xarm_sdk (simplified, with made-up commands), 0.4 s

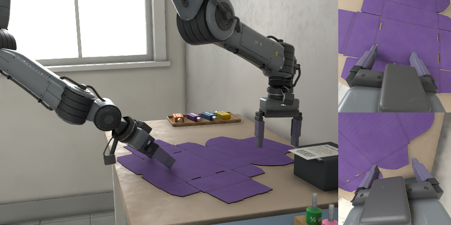R 545 -225 854, -6 -1 -100, 85 -52 -5, 94. L 295 -17 823, 72 -12 -68, -17 -99 0, 94. Base. Camera -390 -854 1182, 64 74 -21, 75 -66 -3
right.set_servo_cartesian([544.9, -225.0, 853.5, -177.2, 2.2, 58.9])
right.set_gripper_position(847)
left.set_servo_cartesian([294.9, -16.8, 823.1, -179.8, -47.1, -9.9])
left.set_gripper_position(850)
base.move(0.0, 0.0, 0.0)

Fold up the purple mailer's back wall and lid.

right.set_servo_cartesian([551.5, -221.7, 837.4, -178.1, -1.3, 50.9])
left.set_servo_cartesian([294.6, -16.8, 823.2, -179.8, -46.8, -9.9])
base.move(0.1, -0.1, 0.0)
